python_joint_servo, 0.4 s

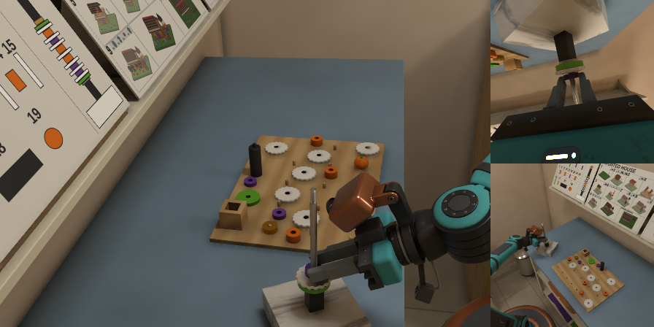R joints -49 -18 132 -81 42 101, 512 296 946, 92 5 -40, -5 100 0, 26. Camera 423 1002 1564, 22 -83 -52, -97 -22 -7
arm.servo_j([-0.858, -0.319, 2.311, -1.415, 0.733, 1.756])
arm.gripper.move(0.026)

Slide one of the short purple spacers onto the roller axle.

arm.servo_j([-0.859, -0.317, 2.312, -1.414, 0.733, 1.758])
arm.gripper.move(0.041)
